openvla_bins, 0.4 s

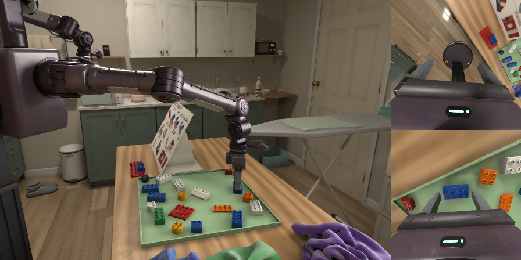R 160 197 1001, 1 96 27, -10 27 -96, 74. L -487 -194 1201, 1 96 27, 87 12 -48, 110. Base. Camera 497, -1 -96 -27

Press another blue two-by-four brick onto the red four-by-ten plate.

129 137 131 128 128 128 173 128 128 128 128 128 128 255 128 128 128
